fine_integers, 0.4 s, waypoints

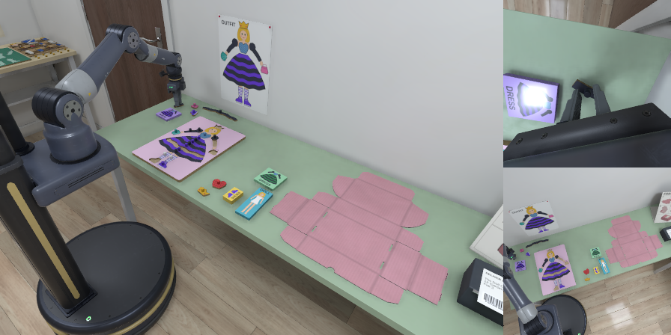R 674 167 22, 0 0 -100, 90 43 0, 24. Base. Camera -288 -1034 763, 63 47 -61, 61 -79 2
67350,16705,2193,-16689,-26572,4,2385,0,0,0

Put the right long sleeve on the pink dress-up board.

67350,16704,2208,-16689,-26573,2,0,1,-32,0
